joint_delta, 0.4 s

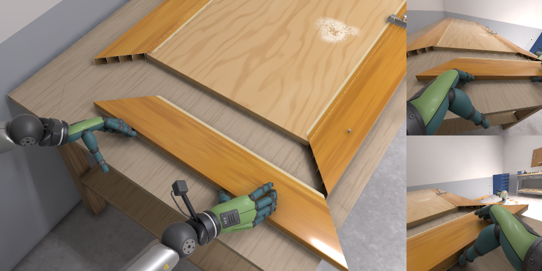R joints 11 1 -11 77 -29 -16 80, 664 -120 33, 64 47 -61, 75 -56 35, 96, tips 15 -13 123, 21 106 124, 4 106 125, -12 109 121, -28 105 102. L joints -15 14 -10 111 12 -36 56, 471 151 30, 37 -62 -70, -88 -47 -5, 96, tips 15 12 123, 21 -106 124, 4 -106 125, -13 -107 122, -28 -104 102. Camera 311 -485 952, 32 49 -81, 83 -55 -1

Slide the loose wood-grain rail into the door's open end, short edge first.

R503493500485505502504500t500501500r498489503l498495503 L505501500494502501500500m500500500
